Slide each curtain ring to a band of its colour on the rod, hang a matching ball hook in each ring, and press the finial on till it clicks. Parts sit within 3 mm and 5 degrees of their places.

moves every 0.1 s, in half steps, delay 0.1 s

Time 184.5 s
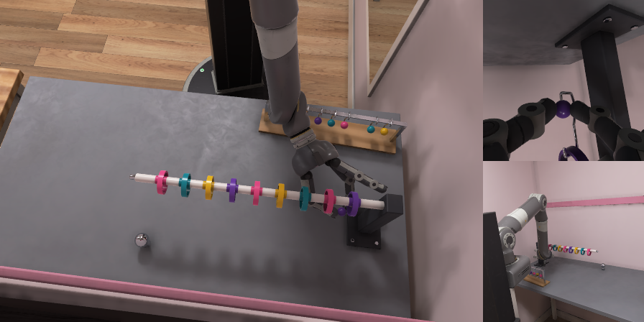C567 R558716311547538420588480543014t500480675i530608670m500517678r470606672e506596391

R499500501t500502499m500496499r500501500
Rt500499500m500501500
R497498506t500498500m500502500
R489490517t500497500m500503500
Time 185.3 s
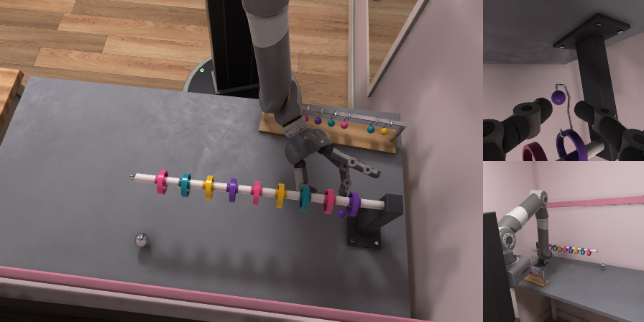C567 R552711322553539425584482550030t500473676i530613666m500526678r470610669e501589394

R472472566503456508500i500510492r500508494
R471474568505452510500i500508493r500508494
R471476568506452514500i500506495
R472480566508454518500r500505496
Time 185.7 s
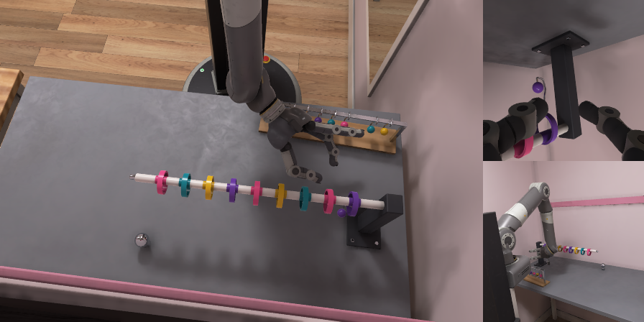C567 R546705337572546447564486575035t500470676i530622660m500528678r470618663e494579401

R475486563509456519500i500503497r500505495
R476492559514458523500r500505495
R474496555515462528500r500505496
R473496551518466530500i500503497r500503497
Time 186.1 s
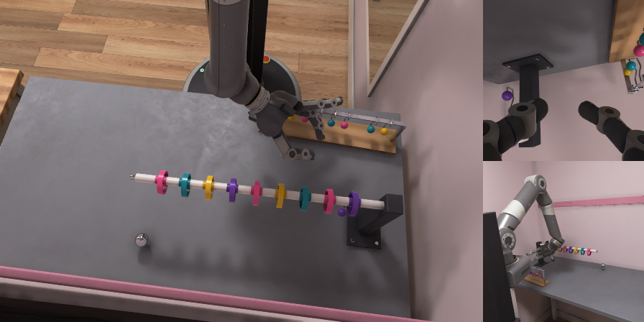C567 R541704350575560472544488589035t500470676i530622659m500528678r470619662e495572406

R471498547521468533500
R471500541524470533500r500505496
R472500540524474536500
R472500542520478540500
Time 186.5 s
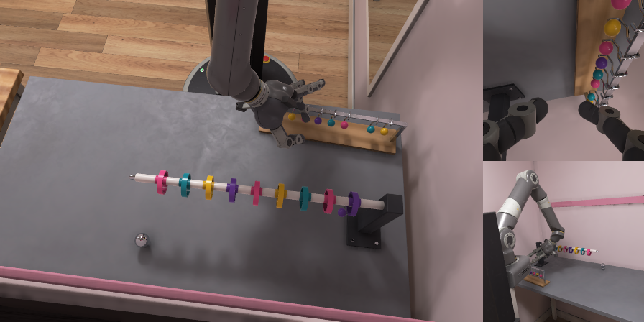C567 R535704361562578499526481595035t500470676i530622660m500528678r470620662e504566411

R477500546518482543500r500505496
R478500551513484545500
R481500553509484546500r500502498
R484500550508486545500
